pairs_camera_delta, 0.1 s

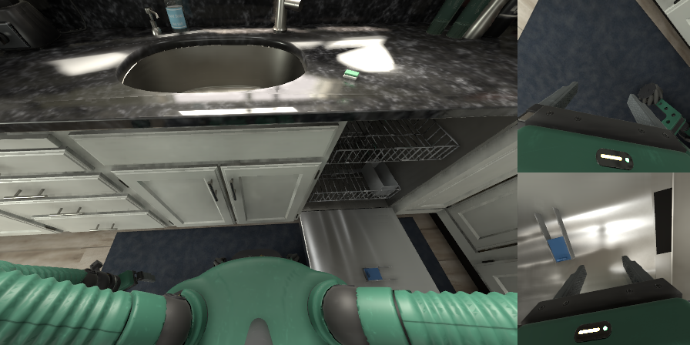R 518 544 693, 0 58 82, 5 81 -58, 80. L -480 453 676, 1 58 81, 86 -42 30, 110. Base. Camera 1157, 0 -58 -82

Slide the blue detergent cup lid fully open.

R: position x=+0 y=+0 z=+0 rotation rx=+0.1 ry=+0.0 rz=+0.0 | L: position x=+0 y=+0 z=+0 rotation rx=+0.1 ry=+0.1 rz=+0.0 | base forward=+46 left=+1 turn_left=-0.1
